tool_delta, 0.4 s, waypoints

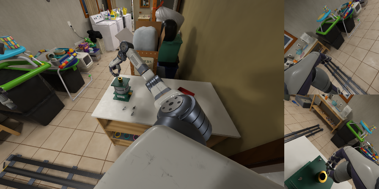R -203 424 634, 0 100 1, -100 0 -8, 8, tips 15 34 124, 24 58 125, 6 56 124, -10 43 56, -22 42 51. L -487 256 225, 0 100 0, 85 0 -52, 96, tips 15 12 123, 21 -106 124, 4 -106 125, -13 -107 122, -28 -104 102. Base. Head -58 46. Camera 661, 0 72 70, 100 0 0

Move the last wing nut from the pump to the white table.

R587489531500501512492t502516495i497490497m500495498r500500500l501499501 L500500501 B500500500
